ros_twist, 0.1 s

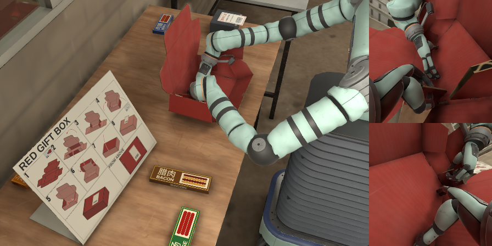R 583 -7 -4, 21 -1 -98, 15 99 2, 81, tips 11 -31 89, 17 110 89, 2 111 91. L 576 107 38, 28 1 -96, -43 89 -11, 0, tips 4 -27 91, 17 -36 88, 6 -42 54. Base. Camera 249 1127 1033, 23 -66 -72, -94 -33 0

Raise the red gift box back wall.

right_twist: {linear: {x: 0.000, y: 0.000, z: 0.000}, angular: {x: 0.00, y: 0.00, z: 0.00}}
right_gripper: {position: 0.081}
right_thumb: {thumb_x: 0.000, thumb_y: 0.000, thumb_z: 0.000}
right_index: {index_x: 0.000, index_y: 0.000, index_z: 0.000}
right_middle: {middle_x: 0.012, middle_y: -0.005, middle_z: 0.004}
left_twist: {linear: {x: -0.012, y: -0.001, z: -0.011}, angular: {x: 0.00, y: 0.00, z: 0.00}}
left_gripper: {position: 0.000}
left_thumb: {thumb_x: 0.000, thumb_y: 0.000, thumb_z: 0.000}
left_index: {index_x: 0.000, index_y: 0.000, index_z: 0.000}
left_middle: {middle_x: 0.000, middle_y: 0.000, middle_z: 0.000}
cmd_vel: {linear: {x: 0.000, y: 0.000}, angular: {z: 0.00}}
